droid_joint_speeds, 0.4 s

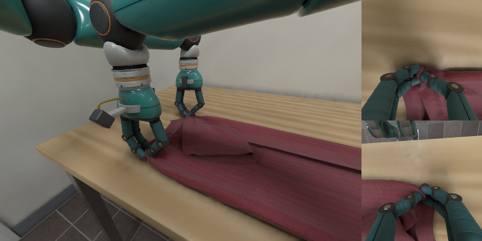R joints 102 -4 -81 67 82 -84 2, 357 202 17, 2 -5 -100, -1 100 -5, 0, tips 0 -7 141, 12 7 144, -12 7 144. L joints 79 46 -58 71 -102 86 -50, 581 194 18, -1 -6 -100, 1 -100 6, 0, tips 0 5 141, 12 -9 145, -12 -7 144. Torso joints 449. Base. Head 26 29. Camera 187 40 217, 79 38 -48, 43 -90 0

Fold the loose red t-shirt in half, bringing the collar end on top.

[0.07, 0.09, 0.09, 0.15, 0.05, -0.10, 0.06, 1.00, 0.000, 0.000, 0.000, 0.000, -0.003, -0.001, 0.000, 0.000, 0.000, 0.08, 0.03, 0.03, 0.06, 0.05, 0.10, 0.05, 1.00, 0.000, 0.000, 0.000, 0.000, 0.000, 0.000, 0.000, 0.000, 0.000, 0.001, 0.000, 0.000, 0.000, 0.00, 0.00]
